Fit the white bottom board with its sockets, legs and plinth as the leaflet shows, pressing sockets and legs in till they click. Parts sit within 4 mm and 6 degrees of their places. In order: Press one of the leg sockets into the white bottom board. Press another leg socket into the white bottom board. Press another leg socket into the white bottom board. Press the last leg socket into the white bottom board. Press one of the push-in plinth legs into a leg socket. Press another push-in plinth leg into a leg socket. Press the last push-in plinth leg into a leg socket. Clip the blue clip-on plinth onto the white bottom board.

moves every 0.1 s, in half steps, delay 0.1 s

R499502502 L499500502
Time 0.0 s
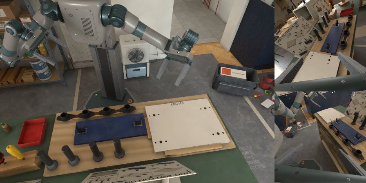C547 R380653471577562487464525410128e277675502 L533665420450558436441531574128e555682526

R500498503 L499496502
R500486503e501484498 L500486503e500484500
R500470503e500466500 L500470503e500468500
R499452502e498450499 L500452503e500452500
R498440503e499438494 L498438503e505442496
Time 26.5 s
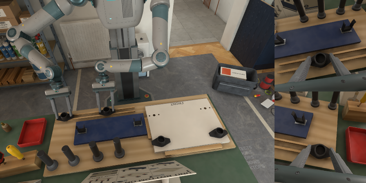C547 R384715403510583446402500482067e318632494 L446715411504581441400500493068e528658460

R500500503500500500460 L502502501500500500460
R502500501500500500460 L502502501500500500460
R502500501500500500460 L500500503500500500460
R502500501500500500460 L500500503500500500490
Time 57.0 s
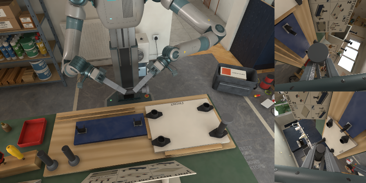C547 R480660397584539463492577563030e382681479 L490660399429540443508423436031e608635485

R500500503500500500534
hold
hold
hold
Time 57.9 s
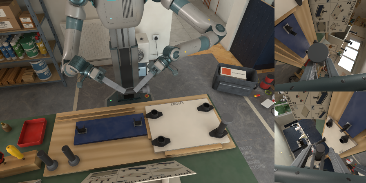C547 R479659398584539463492577563064e381681480 L491660399429541443507423436030e609634486

R438502487489492522500e452466475 L535516479493510473500
R436514473485490531500 L531520471490514466500
R435524460483488537500 L529524464489516460500
R437528454482488542500 L527524463489518457500
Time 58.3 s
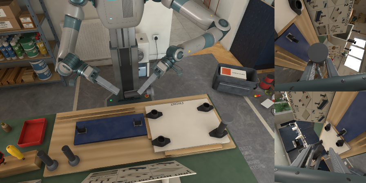C547 R469659396581546464481579559064e374677477 L497662396432547444494420440030e611626483

R437528450482488542500 L525522462488518455500
R437528450481486540500 L525522462488518455500
R437528450481486540500 L527524463487518456500
R435528450480488542500e477454464 L527524463487518456500
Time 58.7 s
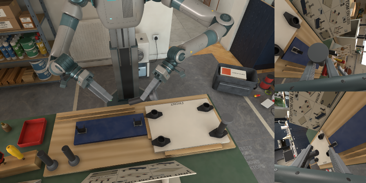C547 R459664388571561464458577548064e366668469 L501666389440560448468421447030e609616476

R437528450480488542500e483458466 L528524461487516456500
R437528450481488543500e485460467 L529522459487516456500
R436528449481488543500e485460469 L528520458487516456500
R434526448480488542500 L528520458487518456500
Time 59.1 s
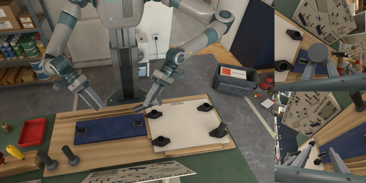C547 R448669379558572461437569535064e362660463 L506670382451570448443429458030e604609469

R436524449480488542500 L529520459487518456500
R436524449480488542500 L528520461487518456500
R436522449480486542500 L529520459487516456500
R437524447480486542500 L528520458487516456500
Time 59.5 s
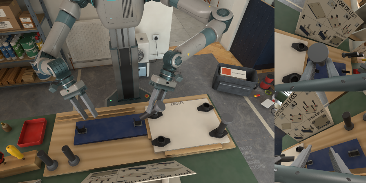C547 R438673370542579456419555523064e360654459 L511673374464577447423444470030e599604463

R435522446480488542500 L529518457487516456500
R435522446481488540500 L529518459487518456500
R434522448481488540500 L529516459487518456500
R436520449480488542500 L529516459487516456500
